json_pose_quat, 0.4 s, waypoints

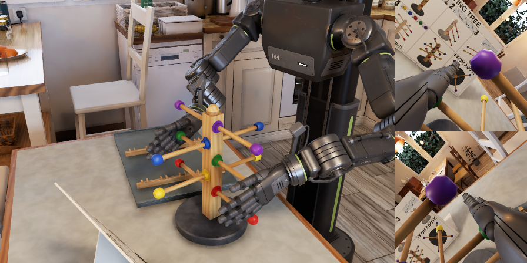R 646 145 181, 46 87 -19, 80 -49 -34, 25, tips 47 87 62, 22 120 81, 4 129 86, -14 122 82, -34 103 71. L 651 323 181, 41 -89 -19, -82 -45 34, 25, tips 47 -87 62, 23 -121 81, 3 -129 86, -15 -122 82, -33 -103 71. Base. Camera 1090 822 611, -53 -73 -44, -81 59 0
{"right": {"position": [0.646, 0.145, 0.181], "rotation": [0.421, -0.719, -0.277, -0.479], "gripper": 0.025, "thumb": [0.047, 0.087, 0.062], "index": [0.022, 0.120, 0.081], "middle": [0.004, 0.129, 0.086], "ring": [-0.014, 0.122, 0.082], "little": [-0.034, 0.103, 0.071]}, "left": {"position": [0.651, 0.323, 0.181], "rotation": [0.433, 0.713, -0.294, 0.467], "gripper": 0.025, "thumb": [0.047, -0.087, 0.062], "index": [0.023, -0.121, 0.081], "middle": [0.003, -0.129, 0.086], "ring": [-0.015, -0.122, 0.082], "little": [-0.033, -0.103, 0.071]}, "base": [0.000, 0.000, 0.000]}

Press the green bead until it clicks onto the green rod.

{"right": {"position": [0.645, 0.135, 0.182], "rotation": [0.420, -0.719, -0.276, -0.480], "thumb": [0.046, 0.087, 0.062]}, "left": {"position": [0.652, 0.321, 0.179], "rotation": [0.433, 0.714, -0.293, 0.467], "thumb": [0.047, -0.087, 0.063], "ring": [-0.014, -0.121, 0.082]}}
